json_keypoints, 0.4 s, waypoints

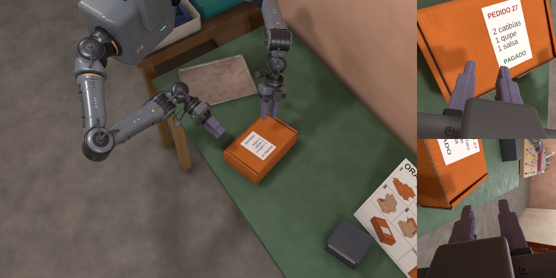R 516 -129 157, 91 -4 -41, 41 -2 91, 30. L 612 44 148, 21 -48 -85, -54 -79 31, 28. Base. Camera 1153 -822 1618, -38 37 -85, 77 63 -7
{"right": {"points": [406.2, -124.7, 206.2, 505.6, -128.5, 134.5, 525.9, -129.4, 180.4]}, "left": {"points": [587.0, 101.4, 250.7, 599.4, 25.6, 155.4, 624.9, 63.1, 140.8]}, "base": [0.0, 0.0, 0.000]}

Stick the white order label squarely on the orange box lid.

{"right": {"points": [406.3, -124.7, 206.2, 505.7, -128.6, 134.5, 526.1, -129.5, 180.4]}, "left": {"points": [615.3, 185.8, 275.9, 624.1, 105.2, 182.5, 656.3, 152.4, 164.1]}, "base": [-0.1, 0.0, 0.000]}
